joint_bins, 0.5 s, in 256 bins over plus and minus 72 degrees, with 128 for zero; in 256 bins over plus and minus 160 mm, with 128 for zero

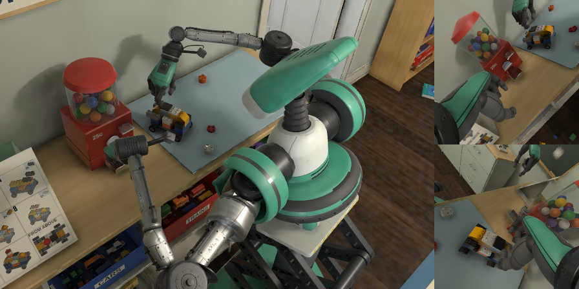R joints 113 19 -88 67 126 -77 -59, 565 26 136, 0 0 -100, -27 96 0, 26, tips 16 19 107, 16 76 108, 6 44 74, -10 40 65, -21 39 59. L joints 120 107 -78 133 102 -76 7, 394 334 178, 0 -1 -100, -93 38 0, 29, tips 15 -17 124, 15 -77 125, 6 -44 74, -10 -41 66, -22 -39 60. Torso joints 144. Base. Camera -280 829 1140, 42 -55 -72, -75 -66 6

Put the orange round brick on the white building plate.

129 127 129 127 128 126 129 73 128 127 127 128 128 128 128 128 128 128 128 128 128 128 128 128 128 128 128 128 128 128 78 128 128 128 128 128 128 128 128 128 128 128 128 128 128 128 128 128 128 128
